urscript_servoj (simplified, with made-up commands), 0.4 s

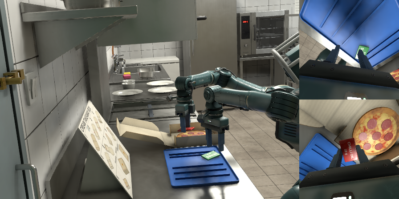R joints 118 25 -107 75 -65 92 77, 527 -142 85, 0 0 -100, -52 -86 0, 43. L joints 122 29 -106 95 -63 88 91, 450 107 80, 0 0 -100, 49 -87 0, 56. Torso joints 250. Base. Camera 746 1438 575, -4 -98 -21, -100 5 -7
right: servoj([2.0526, 0.4449, -1.8708, 1.3105, -1.1346, 1.6144, 1.3512])
right: rq_move(156)
left: servoj([2.1210, 0.5097, -1.8451, 1.6594, -1.0963, 1.5406, 1.5913])
left: rq_move(125)
set_torso([0.250])
set_base([0.000, 0.000, 0.0000])

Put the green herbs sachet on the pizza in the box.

right: servoj([2.0545, 0.6482, -1.8708, 1.4425, -1.1960, 1.6272, 0.8228])
right: rq_move(158)
left: servoj([2.0988, 0.3876, -1.8256, 1.5929, -1.0851, 1.5205, 1.6460])
set_torso([0.249])
set_base([0.000, 0.000, -0.0001])
